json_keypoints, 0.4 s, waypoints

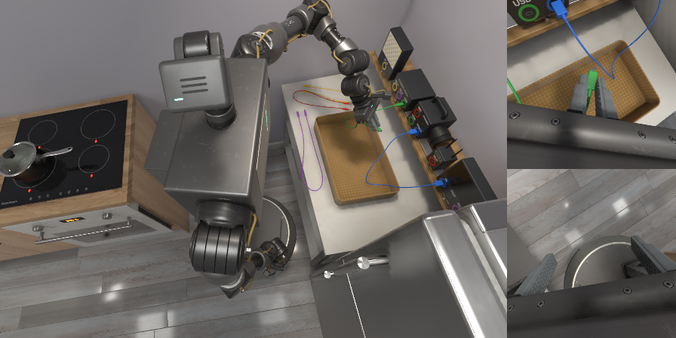R 121 -251 620, -27 -40 -88, -96 11 24, 110. L 533 303 1055, 56 -27 -78, -44 -90 0, 12. Base. Camera 198 -327 1968, -13 41 -90, 99 11 -9
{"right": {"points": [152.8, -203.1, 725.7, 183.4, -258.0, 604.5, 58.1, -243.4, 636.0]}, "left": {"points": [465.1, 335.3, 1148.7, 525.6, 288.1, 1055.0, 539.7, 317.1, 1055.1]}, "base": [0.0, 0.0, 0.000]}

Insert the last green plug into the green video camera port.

{"right": {"points": [152.7, -203.8, 726.3, 183.3, -258.6, 605.1, 58.0, -244.1, 636.6]}, "left": {"points": [498.1, 331.0, 1175.1, 577.4, 322.0, 1085.0, 577.5, 342.2, 1085.3]}}
